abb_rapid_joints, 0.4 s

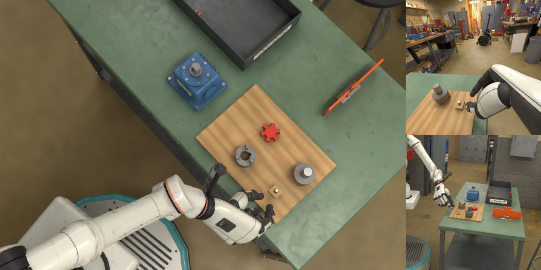R joints 18 -1 142 97 -41 12, 504 -278 76, 62 -17 -76, -27 -96 0, 6, tips 21 46 177, 22 86 178, 9 62 106, -14 57 94, -31 55 85. Torso joints 411. Camera 330 -216 1311, 18 14 -97, 61 -79 0
MoveAbsJ [18.4,-1.3,142.1,97.2,-40.8,12.2], vmax, fine, tool0;
g_MoveTo 6.3;
Set_thumb [21.0,46.3,177.1];
Set_index [22.3,85.8,178.2];
Set_middle [8.9,62.0,105.8];
Set_ring [-14.0,57.0,94.0];
Set_little [-30.6,55.5,84.5];
Set_torso [411.0];

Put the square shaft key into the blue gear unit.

MoveAbsJ [18.0,3.9,139.0,94.1,-40.9,16.1], vmax, fine, tool0;
g_MoveTo 6.4;
Set_thumb [21.0,46.4,177.1];
Set_index [22.2,86.5,178.4];
Set_middle [8.8,61.9,106.0];
Set_ring [-14.0,57.1,94.2];
Set_little [-30.3,55.5,84.5];
